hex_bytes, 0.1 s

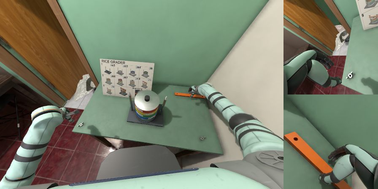R 425 644 506, -1 100 0, 15 0 99, 46, tips 13 10 104, 18 69 105, 3 69 105. L -400 505 224, 0 100 0, 68 0 -73, 36, tips 13 -15 105, 17 -63 105, 4 -64 105. Base. Head -5 49. Camera 672, 0 79 61, 100 0 0

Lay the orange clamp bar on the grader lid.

7FD8028368008008006F68008008008008008008008008008008008008008008008E4800800800800800800800800800800800800800800
